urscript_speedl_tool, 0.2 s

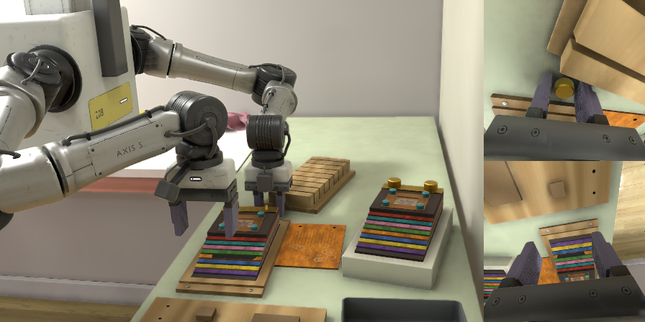R -80 381 875, 0 100 0, -97 0 24, 70. L 29 507 1233, 0 100 0, 97 0 -23, 34. Base. Camera 524, -2 30 95, 100 6 0

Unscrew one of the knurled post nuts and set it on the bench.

speedl(in_tool([0.000, 0.000, 0.000, 0.00, 0.00, 0.00]), a=5) # right
rq_move(65) # right
speedl(in_tool([0.000, 0.000, -0.012, 0.00, 0.00, 0.00]), a=5) # left
rq_move(150) # left
set_base([0.000, 0.000, 0.00])
